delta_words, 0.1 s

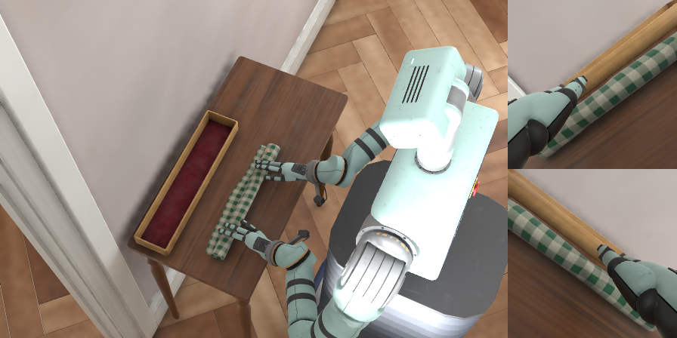R 30 1798 918, -39 92 -1, -82 -34 46, 24, tips 47 87 62, 23 120 81, 3 126 89. L -54 1795 740, -25 92 31, 87 35 -34, 24, tips 46 -87 62, 23 -121 81, 4 -127 88. Base. Camera 1797, -2 88 47, 100 2 0

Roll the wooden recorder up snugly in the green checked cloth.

R right 2 down 7 open 1t500500501i500500500m500502497 L right 4 down 7 near 1 open 1t500500501i500500500m500497496 B500500500
